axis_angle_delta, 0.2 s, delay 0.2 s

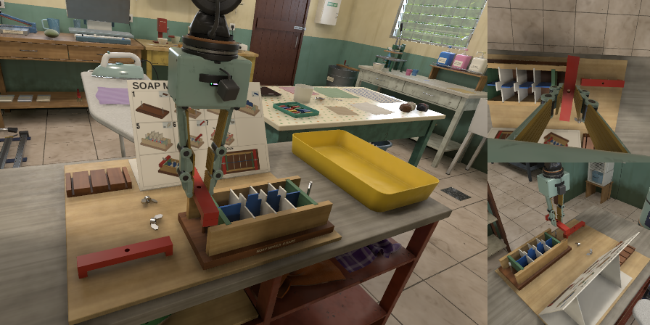R 756 -310 175, -1 0 -100, -100 9 1, 27. Camera 562 -785 484, 46 77 -45, 88 -46 13

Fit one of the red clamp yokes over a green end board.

position: 2.4 1.1 -2.5; rotation: 0.01 -0.15 0.99 5.5; gripper: 1.9
